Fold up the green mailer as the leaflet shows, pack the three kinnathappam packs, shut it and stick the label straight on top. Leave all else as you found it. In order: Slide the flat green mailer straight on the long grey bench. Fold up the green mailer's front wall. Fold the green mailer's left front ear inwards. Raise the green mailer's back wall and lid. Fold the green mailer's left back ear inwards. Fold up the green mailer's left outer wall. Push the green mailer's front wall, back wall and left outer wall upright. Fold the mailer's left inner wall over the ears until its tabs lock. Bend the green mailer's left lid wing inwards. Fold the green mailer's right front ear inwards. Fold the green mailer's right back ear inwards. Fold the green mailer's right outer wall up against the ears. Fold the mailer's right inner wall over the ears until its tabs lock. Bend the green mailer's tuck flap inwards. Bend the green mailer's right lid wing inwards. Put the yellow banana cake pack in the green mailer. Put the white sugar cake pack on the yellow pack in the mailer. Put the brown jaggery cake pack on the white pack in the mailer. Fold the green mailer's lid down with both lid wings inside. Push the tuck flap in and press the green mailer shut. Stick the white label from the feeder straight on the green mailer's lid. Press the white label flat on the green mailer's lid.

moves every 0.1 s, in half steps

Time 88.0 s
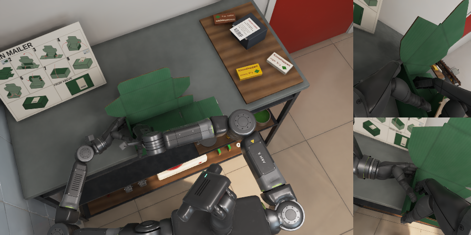C565 R450819369475596485476509597081t515501626i518597626m504596625r487594621l472595607e547774368 L448816383598519504506490401096t532515620i521357598m503364616r485369610l463381591e391813280

Rt500508500i502494501r500498500l500499501 L507514494525500510500t490499501i499499499l501501501
R501502498496500499500t500502500i502497500 L507516494527500509500
R502502499496500499500t500498500i502499500m500501500 L509520496527500509500
R500502500494500500500t500497500i502500500 L509522496528500511500l501500500e510528491
Rt500497500i502501500m500502500 L509522496523500510500
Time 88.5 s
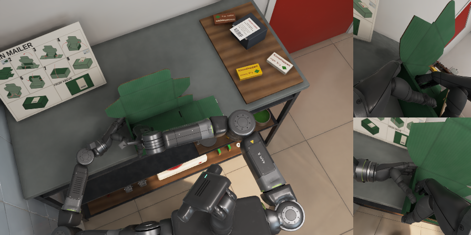C565 R450820369476596483477511597080t514500625i519595626m504595625r487593621l472593608e546775368 L447817382597523508506508400096t548512617i519356597m503364616r485369610l465384593e392817278

Rt501498500
Ri502501500
Rt501500500
Ri502502500
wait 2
R499500498498496499500m500501500 L511514501500498500500
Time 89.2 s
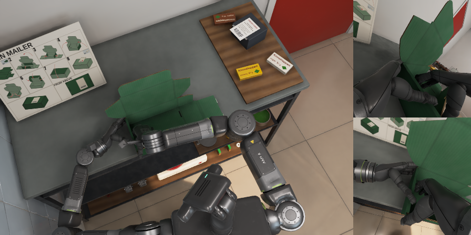C565 R450820369476595482477512596085t515496625i520596626m504597625r487593621l472593608e546775368 L447818382597524508505510401096t550511617i519356597m503364616r485369610l466384594e392817278

R498500499498492501500t501500500 L511508503487498497500
R497500497498490501500 L509502504480500493500
R497498495498490501500i502501500l500501500 L509496502479500491500t476501504
R494498493496490501500t500499500i502503500m500502500r500507500l500507497 L507492502477498492500t481499504i503501502
R494496493499490502500 L505490503477498492500t486496503i504502503l499499498
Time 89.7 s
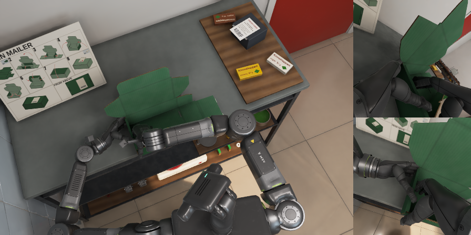C565 R450820369478595480472513595086t515496625i518597626m504598625r487594622l472595607e547776369 L448816383598518504506490401096t533515620i520357597m503364616r485369610l466384593e391813280

R496494493503492505500i503502500 Lt492494503i504501502l497497496
R498492492510494506500 Lt494499500i498497496l496496496
Rt500503500i503500500m500498500r500493500l500494503 L509504496509500504500l495496496
R499496496502498501500t499504500i503499500 L509510494519500508500l500502502
R499498498498500501500 L507514494525500510500l503504504
